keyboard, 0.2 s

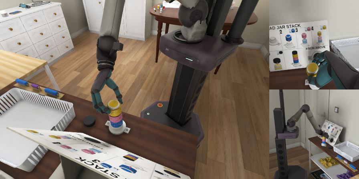R -82 388 340, 47 76 -45, -69 0 -72, 44, tips 14 16 124, 21 75 125, 4 76 125, -12 70 121, -28 90 109. Base. Camera 525, -1 67 74, 100 1 0

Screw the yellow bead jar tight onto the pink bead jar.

> e8 x15 ring 0 -2 0
